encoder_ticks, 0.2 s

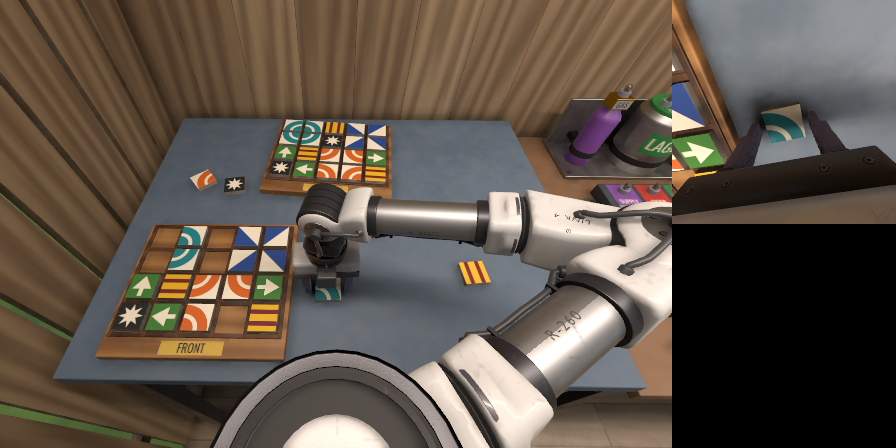R joints 66 96 -102 141 -96 78 73, 543 16 20, 1 0 -100, 3 -100 0, 64. Torso joints 631. Base. Head 0 52. Camera 245 0 595, 62 0 -79, 0 -100 0
2799,3139,890,3656,956,2937,2884,64,631,0,0,2048,2049,2639

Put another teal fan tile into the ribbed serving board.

2799,3139,890,3655,956,2937,2884,24,631,0,0,2048,2049,2640
